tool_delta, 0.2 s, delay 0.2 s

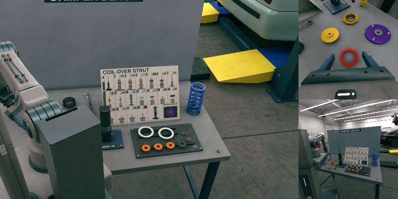R -540 1004 1056, 67 71 -23, -32 0 -95, 88. Base. Camera 1053, 4 62 79, 100 -6 0

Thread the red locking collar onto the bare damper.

R491501520500500500500 B500500500
